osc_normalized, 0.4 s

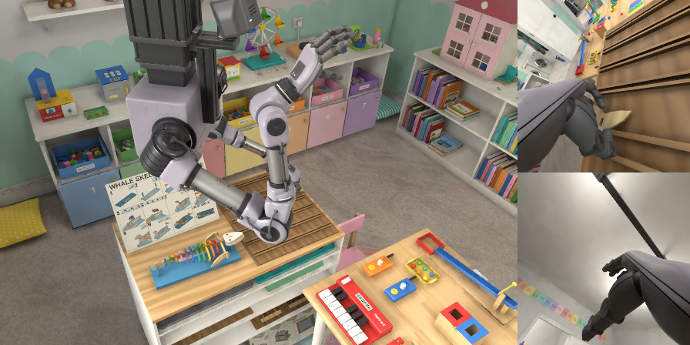R 461 -76 964, 87 49 4, -2 -3 100, 96, tips 15 -12 123, 26 105 124, 5 106 125, -16 106 122, -40 102 103. L 328 483 26, -7 16 -98, -96 26 11, 24, tips 15 -20 108, 23 -73 109, 5 -43 75, -11 -39 66, -27 -38 60. Base. Camera 431 -1056 1388, -13 76 -64, 98 18 2

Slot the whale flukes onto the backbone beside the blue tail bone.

[0.000, 0.000, 0.000, 0.000, 0.000, 0.000, -1.00, 0.000, 0.000, 0.000, 0.000, 0.000, 0.000, 0.000, 0.000, 0.000, 0.000, 0.000, 0.000, 0.000, 0.000, 0.000, -0.007, 0.016, -0.105, 0.000, 0.000, 0.000, 0.50, 0.000, 0.000, 0.000, 0.000, 0.000, 0.000, 0.000, 0.000, 0.000, 0.000, 0.000, 0.000, 0.000, 0.000, 0.000, 0.000, 0.000, 0.000]
